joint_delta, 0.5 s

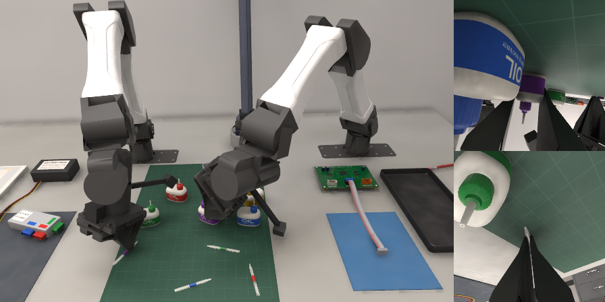R joints 10 15 112 39 102 39, 403 -246 13, 27 -16 -95, 50 87 0, 3. L joints 42 37 85 43 40 -71, 329 -86 24, -39 -68 -62, 86 -50 0, 29. Camera 864 -33 498, -85 -3 -52, -1 100 -4

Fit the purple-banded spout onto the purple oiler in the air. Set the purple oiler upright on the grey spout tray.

R504489445573479516497 L497471481538505511490
